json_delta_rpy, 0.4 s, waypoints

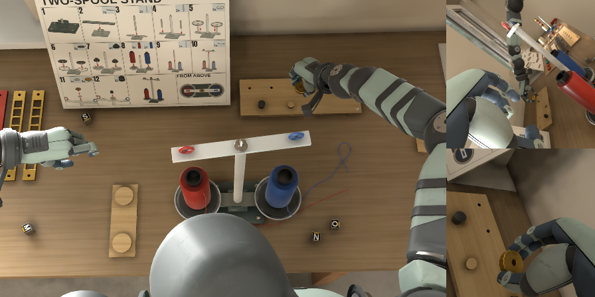R 626 -159 851, 1 0 -100, 87 49 1, 23, tips 13 20 105, 20 56 105, 5 56 105, -8 36 47. L 382 280 1072, 9 -42 -91, -19 89 -42, 23, tips 14 -14 91, 14 -64 91, 5 -36 62, -8 -34 55. Base. Camera 77 30 1935, 35 0 -94, -3 -100 -1

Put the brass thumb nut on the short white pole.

{"right": {"position": {"x": -77.0, "y": -13.1, "z": 97.2}, "rotation": {"roll": -0.3, "pitch": 0.0, "yaw": 26.5}, "grip": 0.10, "thumb": {"thumb_x": 0.9, "thumb_y": 13.6, "thumb_z": -3.9}, "index": {"index_x": -1.0, "index_y": -7.6, "index_z": -2.1}, "middle": {"middle_x": -0.2, "middle_y": -5.7, "middle_z": -2.1}, "ring": {"ring_x": 0.0, "ring_y": 0.0, "ring_z": -0.1}}, "left": {"position": {"x": -0.1, "y": -0.1, "z": 0.0}, "thumb": {"thumb_x": 0.0, "thumb_y": -0.1, "thumb_z": -0.1}, "index": {"index_x": -0.4, "index_y": -0.2, "index_z": 0.4}, "middle": {"middle_x": 0.0, "middle_y": 0.0, "middle_z": 0.1}, "ring": {"ring_x": 0.0, "ring_y": 0.0, "ring_z": 0.1}}, "base": {"forward": 0.0, "left": 0.1, "turn_left": 0.0}}
